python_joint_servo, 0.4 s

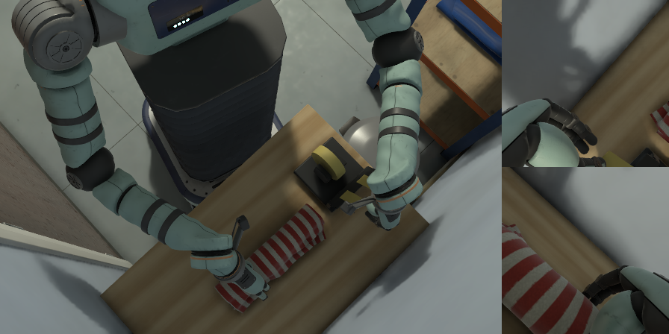R joints 26 19 -24 87 47 -83 42, 499 -136 39, -13 7 -99, 97 24 -11, 49, tips 13 6 104, 18 68 105, 4 68 105. L joints 46 21 -29 83 82 -132 100, 494 127 139, -45 -11 -88, -86 -22 47, 15, tips 13 -26 104, 18 -53 106, 3 -53 105. Torso joints 374. Base. Camera 533 -165 1335, -18 10 -98, 48 88 0
right.servo_j([0.448, 0.334, -0.422, 1.526, 0.829, -1.441, 0.738])
right.gripper.move(0.049)
right.move_thumb(0.013, 0.006, 0.104)
right.move_index(0.018, 0.068, 0.105)
right.move_middle(0.004, 0.068, 0.105)
left.servo_j([0.804, 0.366, -0.509, 1.447, 1.429, -2.297, 1.748])
left.gripper.move(0.015)
left.move_thumb(0.013, -0.026, 0.104)
left.move_index(0.018, -0.053, 0.106)
left.move_middle(0.003, -0.053, 0.105)
torso.move(0.374)
base.move(0.000, 0.000, 0.000)

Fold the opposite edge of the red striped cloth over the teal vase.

right.servo_j([0.300, 0.369, -0.438, 1.656, 0.623, -1.145, 0.665])
right.gripper.move(0.035)
right.move_thumb(0.014, 0.027, 0.102)
right.move_index(0.018, 0.057, 0.104)
right.move_middle(0.004, 0.062, 0.104)
left.servo_j([0.806, 0.365, -0.509, 1.441, 1.426, -2.294, 1.744])
left.move_thumb(0.013, -0.025, 0.104)
